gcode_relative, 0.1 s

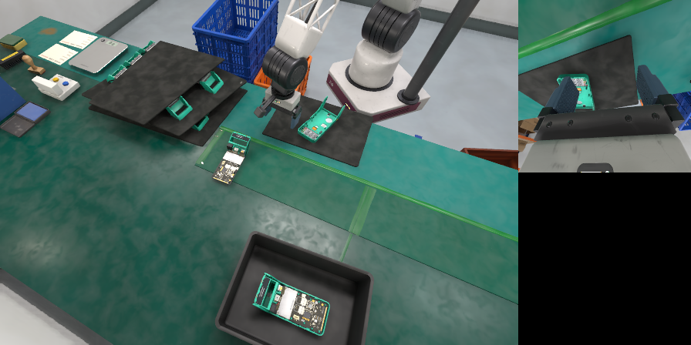R 552 228 96, 0 0 -100, 61 -79 0, 94. Camera 810 777 740, -16 -49 -86, -94 33 -1

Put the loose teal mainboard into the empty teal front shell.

G91 G1 X22.2 Y3.5 Z-1.3 A0.0 B0.4 C1.3 S93.6
